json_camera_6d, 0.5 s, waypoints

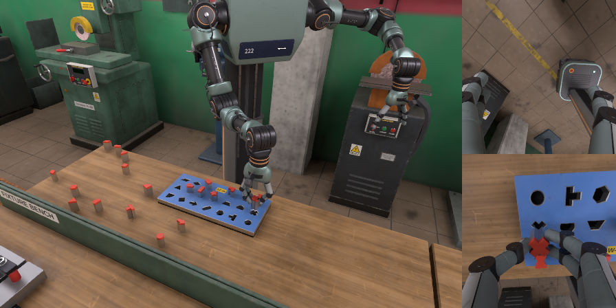R 81 150 980, -2 84 54, -90 -25 35, 15, tips 0 -17 145, 12 15 146, -12 15 146. L 656 -127 1226, -1 85 53, -95 17 -28, 126, tips 0 75 145, 12 -74 147, -12 -74 147. Base. Camera 730, 0 -85 -53
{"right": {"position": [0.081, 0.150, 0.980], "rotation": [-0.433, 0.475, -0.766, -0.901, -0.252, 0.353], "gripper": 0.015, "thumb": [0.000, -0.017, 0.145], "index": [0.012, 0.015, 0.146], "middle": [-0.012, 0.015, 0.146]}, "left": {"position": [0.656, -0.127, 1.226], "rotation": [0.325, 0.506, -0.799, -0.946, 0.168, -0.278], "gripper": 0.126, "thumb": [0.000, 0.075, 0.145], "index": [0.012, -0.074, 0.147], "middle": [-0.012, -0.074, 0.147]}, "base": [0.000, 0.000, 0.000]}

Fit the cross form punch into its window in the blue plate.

{"right": {"position": [0.080, 0.154, 0.983], "rotation": [-0.435, 0.474, -0.765, -0.900, -0.249, 0.357], "gripper": 0.001, "thumb": [0.000, -0.006, 0.141], "index": [0.012, 0.007, 0.144], "middle": [-0.012, 0.007, 0.143]}, "left": {"position": [0.655, -0.127, 1.226], "rotation": [0.325, 0.506, -0.799, -0.946, 0.169, -0.278], "gripper": 0.126, "thumb": [0.000, 0.075, 0.145], "index": [0.012, -0.074, 0.147], "middle": [-0.012, -0.074, 0.147]}, "base": [0.000, 0.000, 0.000]}
